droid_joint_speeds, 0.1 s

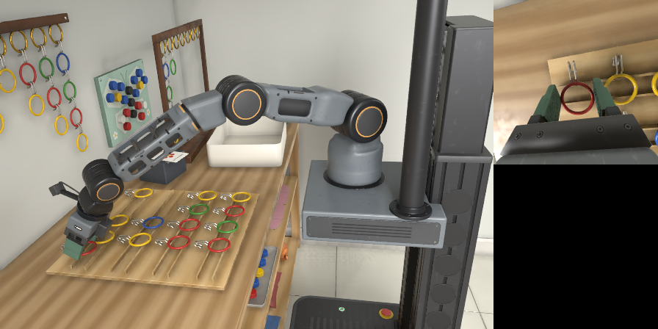R joints -32 67 51 -24 39 48, 673 333 54, 49 1 -87, 1 -100 -1, 54. Torso joints 469. Base. Camera 96 1028 580, 22 -89 -40, -98 -21 -7

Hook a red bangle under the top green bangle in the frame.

[0.28, -0.68, 0.78, 0.61, -0.03, -0.72, 0.47, -0.001, 0.000, 0.000, 0.00]
